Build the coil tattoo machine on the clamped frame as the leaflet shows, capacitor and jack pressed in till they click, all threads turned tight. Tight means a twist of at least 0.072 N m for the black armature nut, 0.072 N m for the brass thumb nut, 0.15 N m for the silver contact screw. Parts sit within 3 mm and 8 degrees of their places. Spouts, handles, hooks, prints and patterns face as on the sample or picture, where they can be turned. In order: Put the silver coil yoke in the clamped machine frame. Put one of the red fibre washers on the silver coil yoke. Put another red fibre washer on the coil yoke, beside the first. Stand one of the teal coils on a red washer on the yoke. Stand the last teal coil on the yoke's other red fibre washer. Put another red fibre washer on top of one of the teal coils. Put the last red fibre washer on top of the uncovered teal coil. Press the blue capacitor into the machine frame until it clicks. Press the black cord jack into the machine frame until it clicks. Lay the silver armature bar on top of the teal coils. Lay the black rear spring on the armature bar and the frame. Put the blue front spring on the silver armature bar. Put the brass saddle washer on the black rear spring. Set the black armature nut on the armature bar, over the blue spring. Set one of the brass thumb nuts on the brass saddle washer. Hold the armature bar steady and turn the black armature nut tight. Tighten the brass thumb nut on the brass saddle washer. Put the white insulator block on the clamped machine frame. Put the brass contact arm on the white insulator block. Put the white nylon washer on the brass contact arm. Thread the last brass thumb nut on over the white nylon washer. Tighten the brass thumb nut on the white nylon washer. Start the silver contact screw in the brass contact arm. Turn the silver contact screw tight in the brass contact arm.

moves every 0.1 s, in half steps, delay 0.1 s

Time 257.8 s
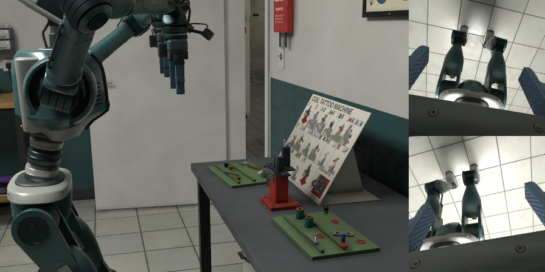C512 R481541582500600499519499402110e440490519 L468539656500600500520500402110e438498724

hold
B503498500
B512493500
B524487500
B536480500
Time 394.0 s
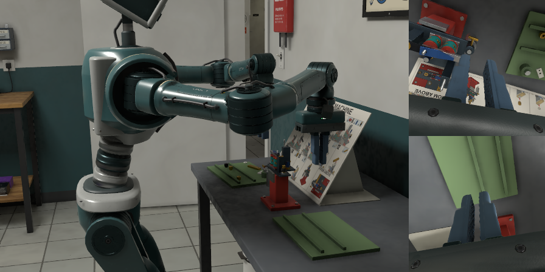C512 R569586558500600500402500480008e522542501 L541586629501600500469500595018e512544697

L463540608502514502500
L464546606500512502500
L464546604500512500500
L464546604500512500500
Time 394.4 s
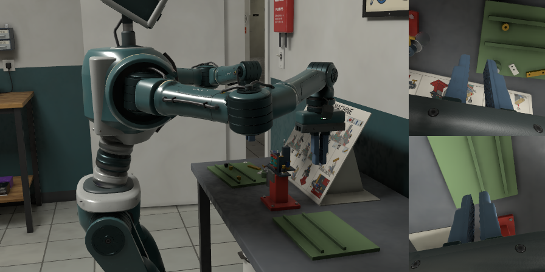C512 R569586558500600500402500480008e522542501 L532595655501600500479500598018e493550722

L464546602502512500500
L464548602502512500500
L464548602500512500500
L464546602500510502500
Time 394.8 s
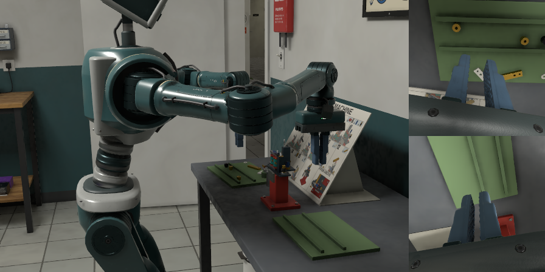C512 R569586558500600500402500480008e522542501 L525604674501600501487499599018e478551732

L466544600500510500500
L472540589500510500500
L476534571500508500500
L486532545502506500500
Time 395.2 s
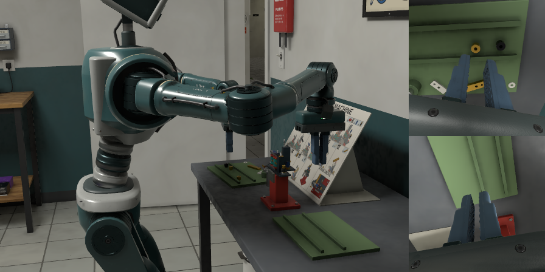C512 R569586558500600500402500480008e522542501 L518613695500600500495500600018e458550740

L493530521
L499520508
L500506502500500500500
hold
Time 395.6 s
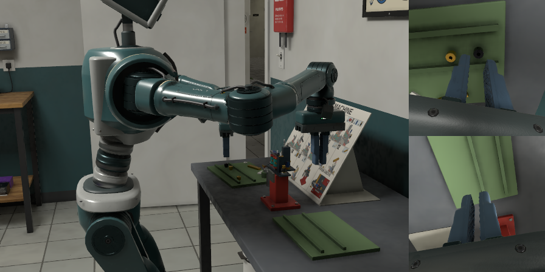C512 R569586558500600500402500480008e522542501 L516619702500600501498499600018e453550740

hold
L500522502500498498505
L499544504
L500548502e506506499
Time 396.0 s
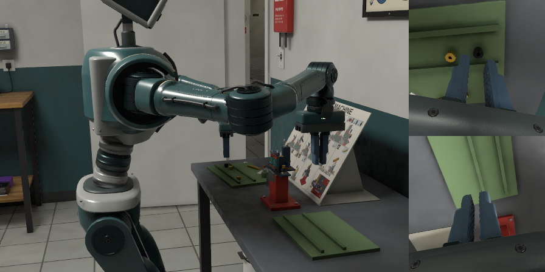C512 R569586558500600500402500480008e522542501 L516620702501600501497499600020e453550740

L502536500
L502520500
hold
hold
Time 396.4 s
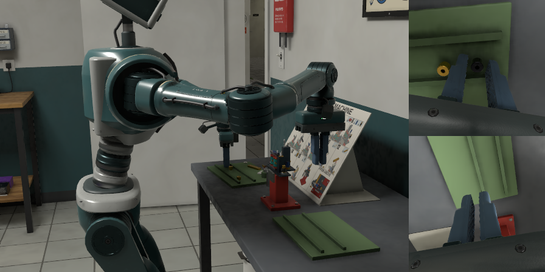C512 R569586558500600499402500480008e522542501 L516629702501600501497499600023e454552740

hold
hold
L500498500498500500487
hold
hold
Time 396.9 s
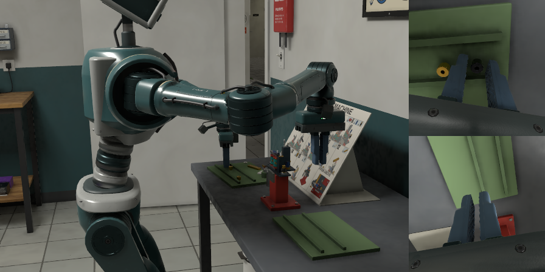C512 R569586558500600499402500480008e522542501 L515628702501600500497500600023e454552740

hold
hold
hold
hold
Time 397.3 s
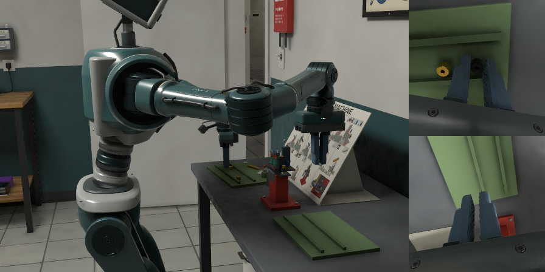C512 R569586558500600499402500480008e522542501 L515628702501600500497500600014e454552740

L500500500500500500496
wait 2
L503478492500502500500
L509456481500508500500
L519450448502522500500
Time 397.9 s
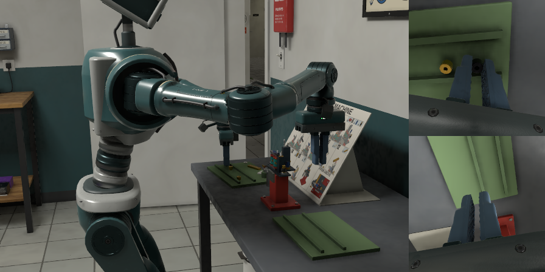C512 R569586558500600499402500480008e522542501 L516625701501600500498500600013e454551740

L532454415502536500500
L538456398500542500500
L540454394500544500500
L540456394500544502500e603500453
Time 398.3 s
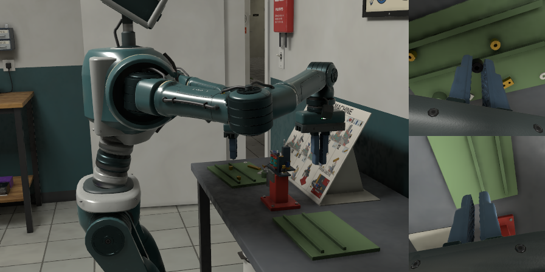C512 R569586558500600499402500480008e522542501 L523615683501600501524499597013e466553737

L540456394500544502500
L538456396500542500500
L538454394500544500500
L540454394500544500500
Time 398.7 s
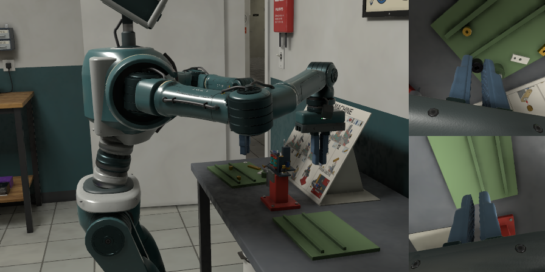C512 R569586558500600499402500480008e522542501 L531606661500600501553499585013e488552726

L540456394500544500500
L540456396500542500500
L540456396500542500500
L540456396500542500500
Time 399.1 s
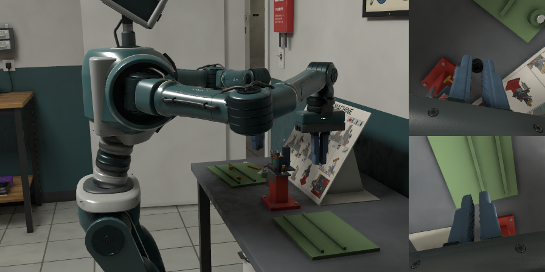C512 R569586558500600499402500480008e522542501 L540596638500600501577499564013e505549707

L538458398500542500500
L535462408498538500500
L528470425498530500500
L521490452500520498500
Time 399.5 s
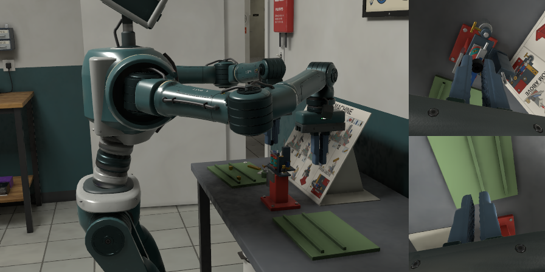C512 R569586558500600499402500480008e522542501 L548587616499600501593500537013e517542683

L512508473500512498500
L506512489
hold
hold
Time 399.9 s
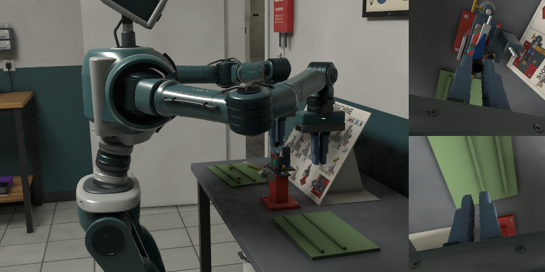C512 R569586558500600499402500480008e522542501 L550588613500600501595499532013e518542679

hold
L501502492496500499500
L502504484494500499500
L502506486
L501506496
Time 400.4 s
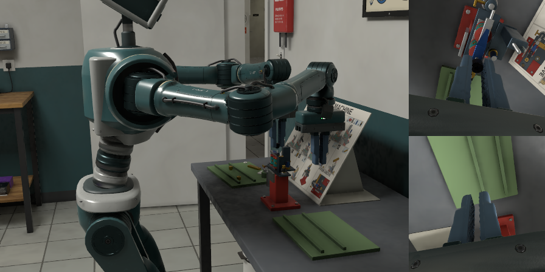C512 R569586558500600499402500480008e522542501 L550589610501600499595500532013e518543678

L502510500
L502510502
L500510500
L500508500
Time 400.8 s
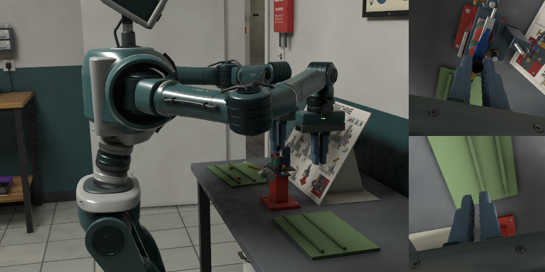C512 R569586558500600499402500480008e522542501 L551591611501600499595500532013e518544678

L500506500
L500504500
hold
hold
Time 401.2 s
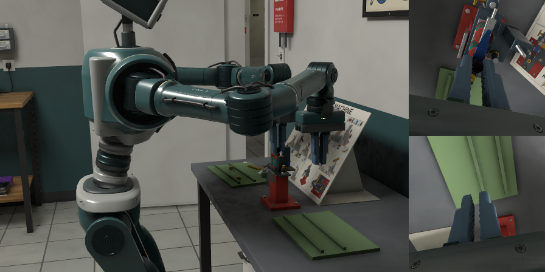C512 R569586558500600499402500480008e522542501 L551592610501600499595500532013e518545679

L500502500500500500510
L500502500500500500505
hold
hold
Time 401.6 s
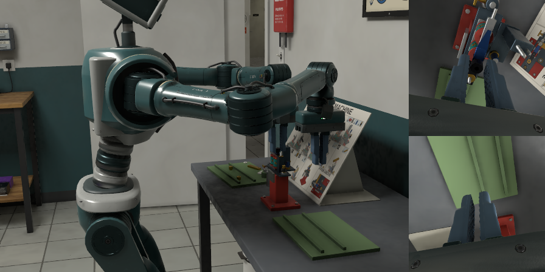C512 R569586558500600499402500480008e522542501 L551592610501600499595500532018e518545679

L500496500
L498476502
L497458508500504500500
L487472539500518500500
L472500575500534500500
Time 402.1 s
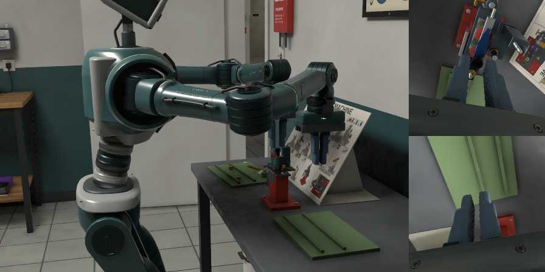C512 R569586558500600500402500480008e522542501 L550588611501600499595500531018e518542679

L465524598500544500500
L462534600502546500500
L460540602502548500500
L460542600502548500500
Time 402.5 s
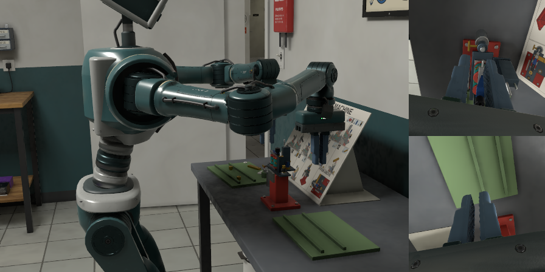C512 R569586558500600500402500480008e522542501 L544591629501600499600499502018e512545697

L462542602502548500500
L462540602502548502500
L462540600500546502500
L462540600500546500500
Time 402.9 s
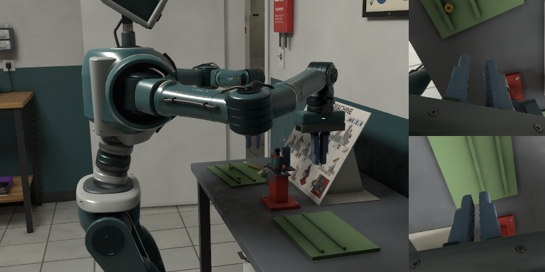C512 R569586558500600500402500480008e522542501 L535599651500600500595500467018e498549716

L464540600502548498500
L462540600502548500500
L462540600502548500500
L465540596500546500500
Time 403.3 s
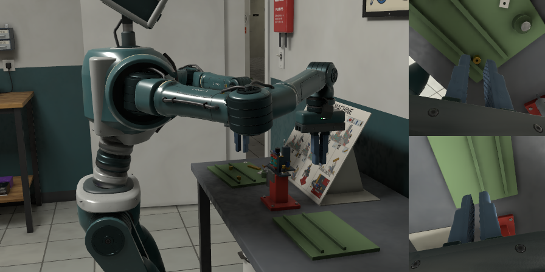C512 R569586558500600500402500480008e522542501 L527608672500600500578500437018e480550731

L471534583500540498500
L477530568502532498500
L484530542502520500500e466492512
L493528521500510500500
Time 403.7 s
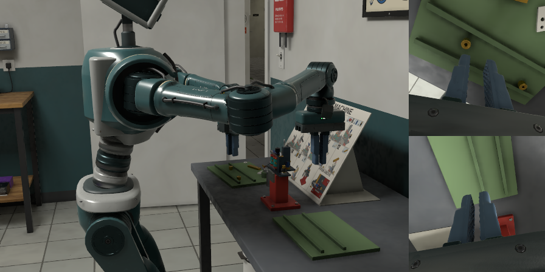C512 R569586558500600500402500480008e522542501 L520615690501600501557500418018e463550738

L499516508500504500500
hold
hold
hold
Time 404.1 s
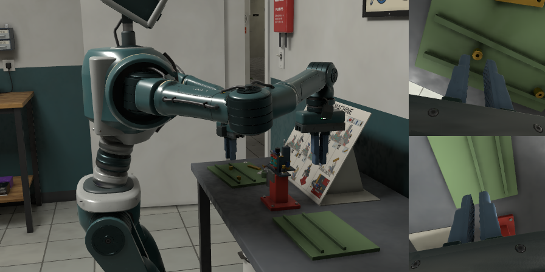C512 R569586558500600499402500480008e522542501 L519619693501600501553500415018e461549739

hold
L500522498500500500505
L498542498500500502500
L498546500
L500534500
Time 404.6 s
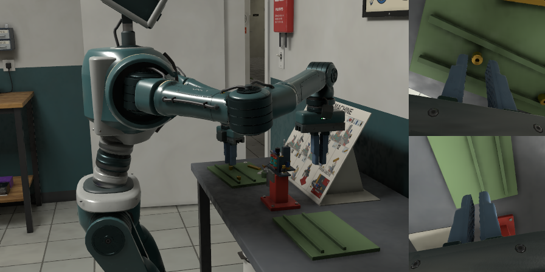C512 R569586558500600499402500480008e522542501 L519625693500600501552501415023e462551738

L500518500
L500506500
hold
hold
L500500500500500500487
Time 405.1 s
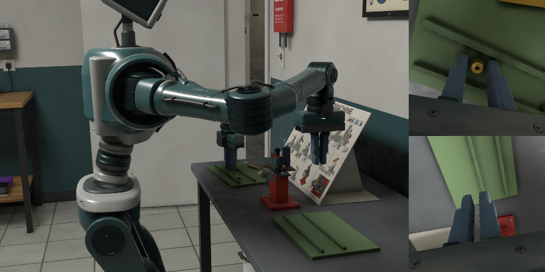C512 R569586558500600499402500480008e522542501 L519628693500600501552501415023e463552738

hold
hold
hold
hold
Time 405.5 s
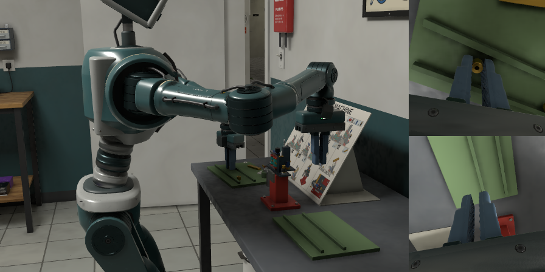C512 R569586558500600499402500480008e522542501 L519628693500600501552501415013e463552738

L500500500500500500497
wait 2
L503476494500498500500
L506454483500494500500
L519442452500480500500
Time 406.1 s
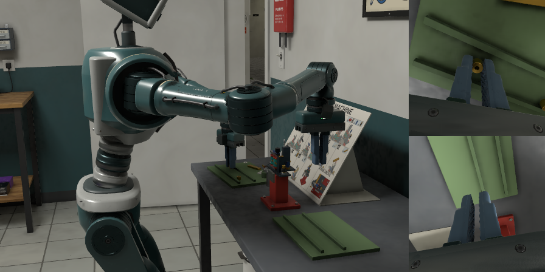C512 R569586558500600499402500480008e522542501 L519625692500600501553501415013e463552738

L529440421500468500500
L535438404502462500500
L535438402502460500500
L535440402500460500500e590490449
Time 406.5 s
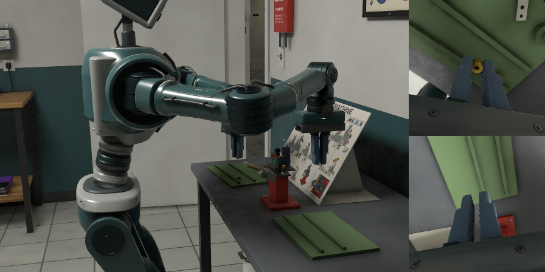C512 R569586558500600499402500480008e522542501 L526612675500600501571501430013e475552733

L535438402498460500500e589482441
L535438402500460500500
L537440402500458500500
L537440402500458500500
